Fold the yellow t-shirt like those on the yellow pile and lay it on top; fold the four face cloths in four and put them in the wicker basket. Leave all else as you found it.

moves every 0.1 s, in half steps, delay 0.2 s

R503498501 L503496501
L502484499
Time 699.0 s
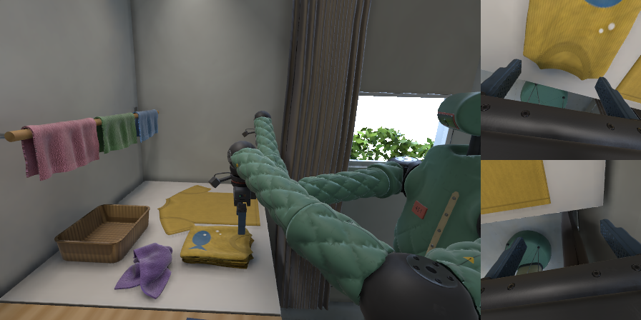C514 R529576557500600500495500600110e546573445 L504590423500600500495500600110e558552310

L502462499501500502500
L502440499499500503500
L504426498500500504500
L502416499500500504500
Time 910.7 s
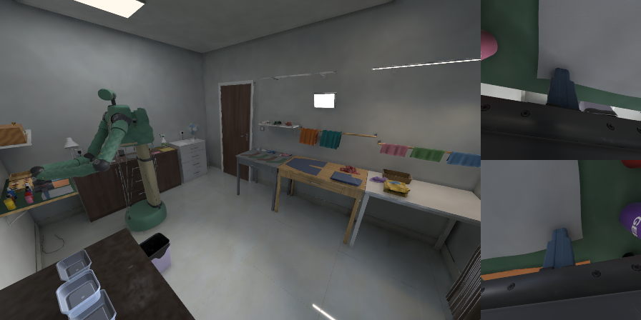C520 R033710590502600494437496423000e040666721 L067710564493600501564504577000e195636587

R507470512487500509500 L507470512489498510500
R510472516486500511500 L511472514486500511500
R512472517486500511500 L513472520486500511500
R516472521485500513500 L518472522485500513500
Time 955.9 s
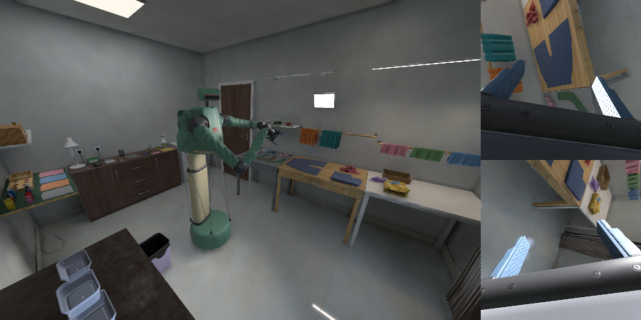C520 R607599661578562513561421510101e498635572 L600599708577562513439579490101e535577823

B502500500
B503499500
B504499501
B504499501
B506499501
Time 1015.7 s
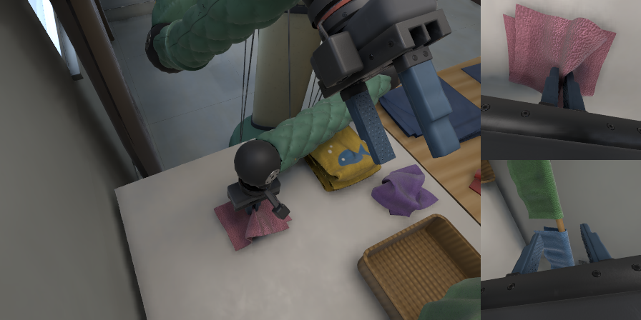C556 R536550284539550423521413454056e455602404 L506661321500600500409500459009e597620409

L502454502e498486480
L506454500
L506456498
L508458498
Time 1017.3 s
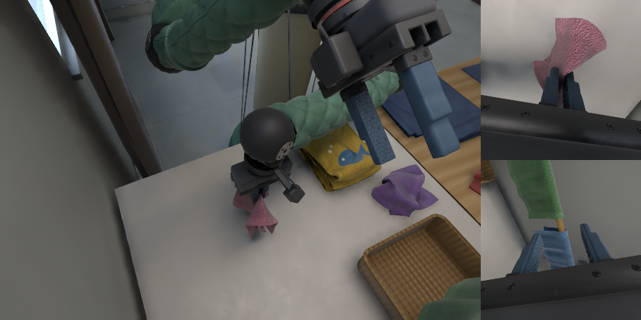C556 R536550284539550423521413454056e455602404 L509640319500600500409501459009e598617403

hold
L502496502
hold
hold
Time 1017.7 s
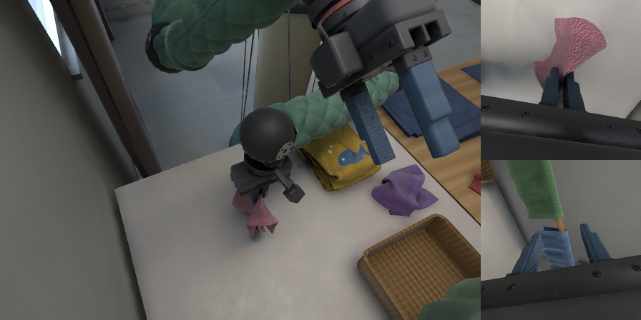C556 R536550284539550423521413454056e455602404 L509640319500600500409501459009e598617403

hold
hold
hold
hold
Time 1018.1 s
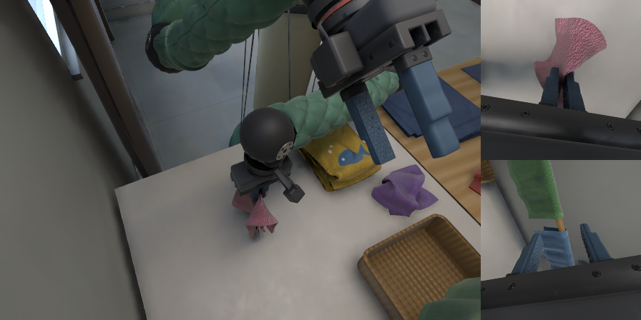C556 R536550284539550423521413454056e455602404 L509640319500600500409501459009e598617403

hold
hold
hold
hold
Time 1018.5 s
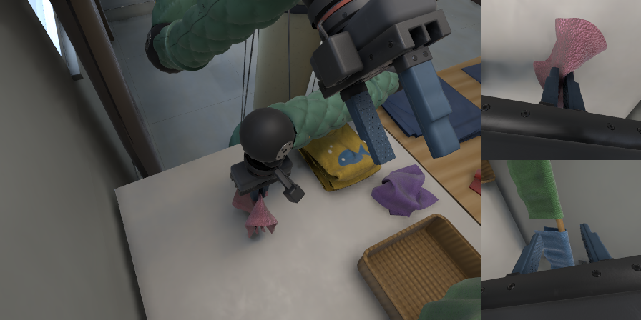C556 R536550284539550423521413454056e455602404 L508640319500600500409501459009e598617403

L500502488498500504500
L500506474
L500510466498500506500
L500510464496500506500
L500512464496500506500
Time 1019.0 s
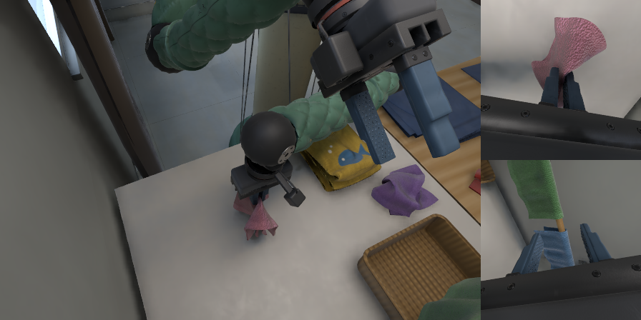C556 R536550284539550423521413454056e455602404 L508641316499600500409499459009e597615402

L502512462496500508500
L504512464496500508500
L506514466496500508500
L508514472496500508500
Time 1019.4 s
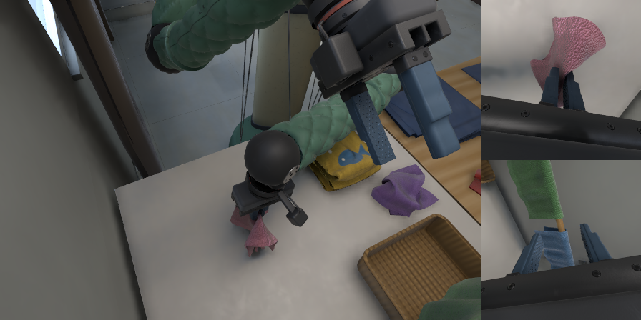C556 R536550284539550423521413454056e455602404 L508645308494600498409493459009e597614400

L508516478494500510500
L510516486494500512500e512500498
L514516492494500514500
L522514496492500516500
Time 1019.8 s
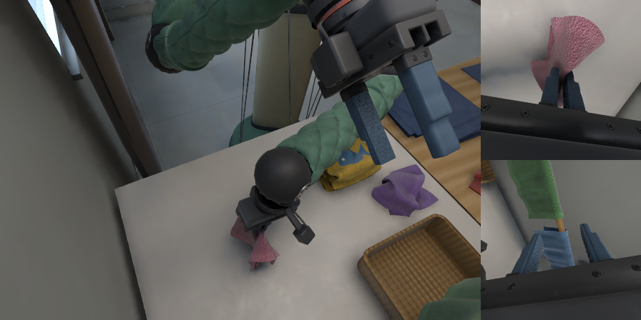C556 R536550284539550423521413454056e455602404 L509649302488599495410487459009e599614400

L526516502492500518500
L530516508492500518500
L534518512492500518500
L536516512490500518500
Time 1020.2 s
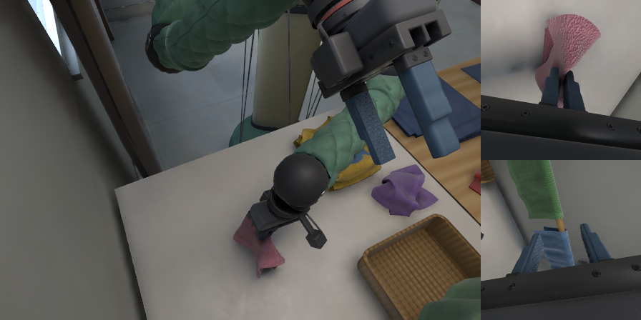C556 R536550284539550423521413454056e455602404 L513652301477597490412475460009e606619405

L532516514492500518500
L530518512492498518500
L526518514492500518500
L526518512492500518500
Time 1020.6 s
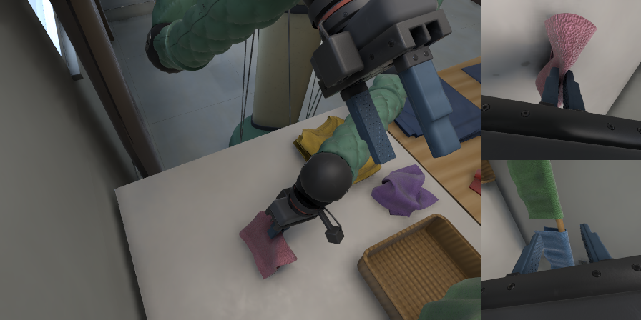C556 R536550284539550423521413454056e455602404 L520656303465593484416462462009e614625415

L526516512492500518500
L526520514492500518500
L526516514490500516500
L528518516492500516500
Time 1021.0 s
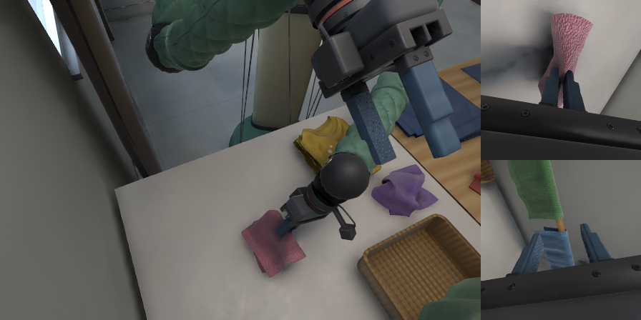C556 R536550284539550423521413454056e455602404 L525661306454587480421450464009e620629423

L528516516492500518500
L528516514492500516500
L530518516492500516500
L530516514494500516500
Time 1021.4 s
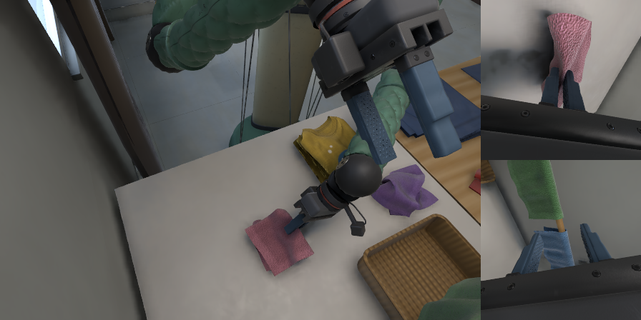C556 R536550284539550423521413454056e455602404 L530664308446580475427440467008e624631430

L530518516494500514500
L528516516494500512500
L528512514494500512500
L526510514494500512500
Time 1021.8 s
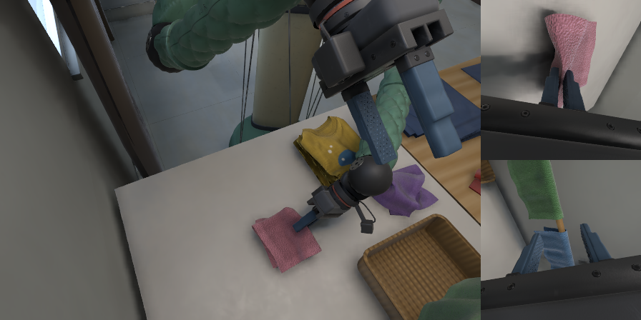C556 R536550284539550423521413454056e455602404 L537669311437572471434431470008e631634440

L526508514494500510500
L524506512496500508500
L522504512498500508500
L514500508
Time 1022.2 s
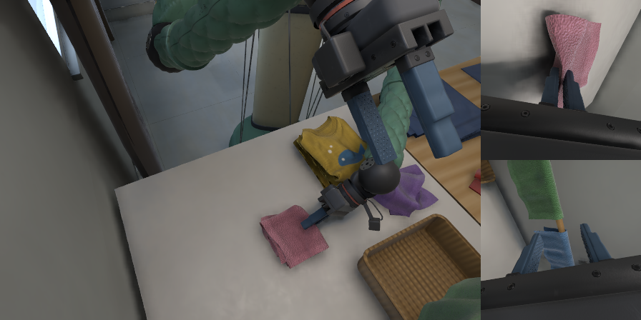C556 R537550284539550423521413454056e455602404 L542671314432566469440425473008e635635446

hold
hold
hold
hold
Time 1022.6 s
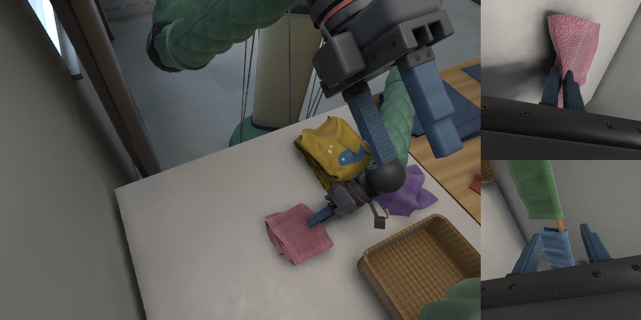C556 R537550284539550423521413454056e455602404 L545672315430564468442423473008e637635447

L498498502
L496498504
hold
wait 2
L500484500
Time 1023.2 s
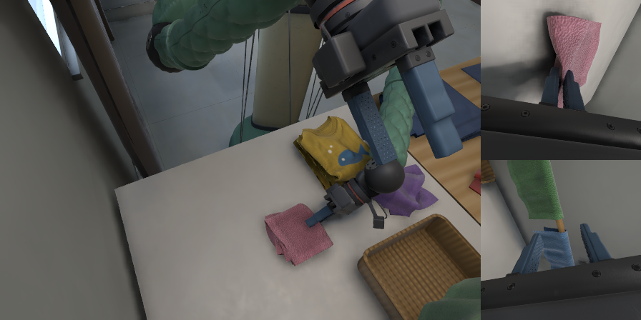C556 R537550284539550423521413454056e455602404 L544672315430564468442423473008e636635447

L498472500
L498462498
L498460498
L498456496
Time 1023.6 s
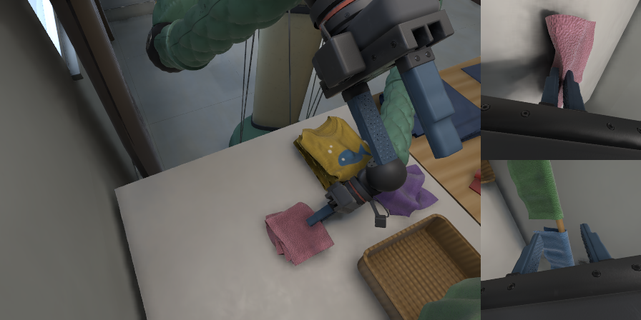C556 R537550284539550423521413454056e455602404 L544668314430564468442423473008e637635447

L496454494
L498452488498500502500
L500450482498500504500
L504450474498500504500
